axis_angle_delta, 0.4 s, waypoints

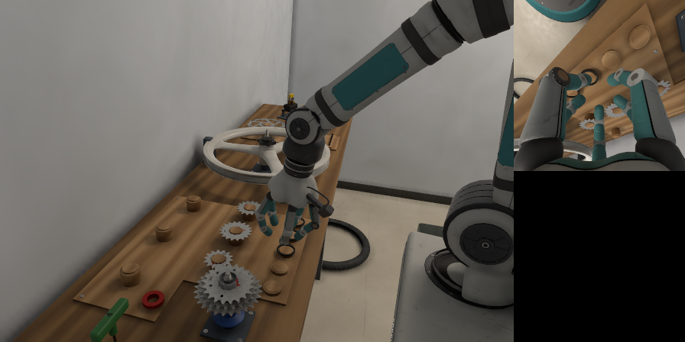R 413 -49 80, 14 -1 -99, 99 5 14, 49, tips 0 -33 146, 31 -10 146, 19 27 146, -19 26 146, -31 -10 146. Camera 200 604 553, 35 -83 -44, -91 -40 2

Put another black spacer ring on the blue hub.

position: -0.2 -2.1 -4.4; rotation: 0.07 0.99 -0.10 8.2; gripper: 5.2; thumb: 0.0 -0.1 0.1; index: 0.1 0.0 0.1; middle: 0.1 0.1 0.1; ring: 0.0 0.2 0.0; little: -0.2 -0.1 0.0
